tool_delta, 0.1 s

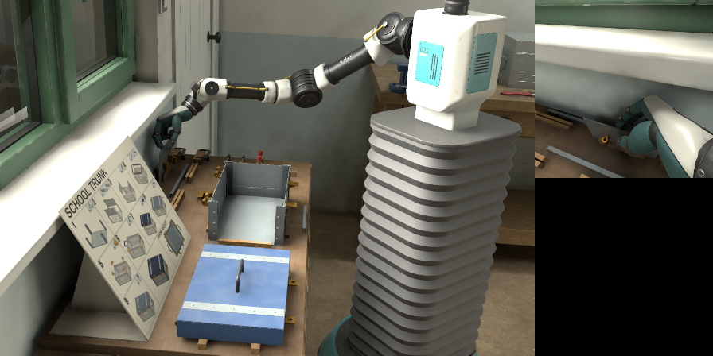R -287 647 1796, -5 82 -57, -100 -1 8, 6, tips 15 35 124, 24 57 125, 7 57 125, -10 41 66, -21 39 59. Base. Camera 765, 2 38 92, 100 -4 0

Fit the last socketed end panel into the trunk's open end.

R499500502500500500494t500504500i500495500m500495500r500500500l500499499
